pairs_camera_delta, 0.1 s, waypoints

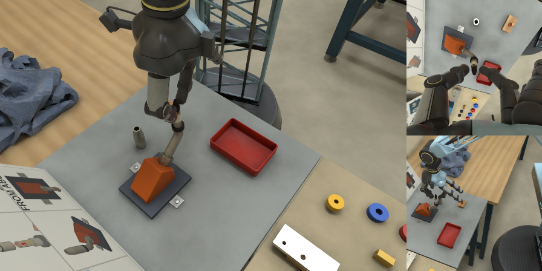R -48 -57 506, -1 59 81, 38 -75 55, 21, tips 0 -23 176, 30 125 157, 0 21 178, -30 125 157. Camera 564, 1 -59 -80

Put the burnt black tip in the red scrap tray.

rotation rx=+0.0 ry=-1.1 rz=-1.5 grip=-10 thumb thumb_x=+0 thumb_y=+5 thumb_z=+0 index index_x=+0 index_y=+0 index_z=+0 middle middle_x=+0 middle_y=-4 middle_z=+0 ring ring_x=+0 ring_y=-1 ring_z=+1
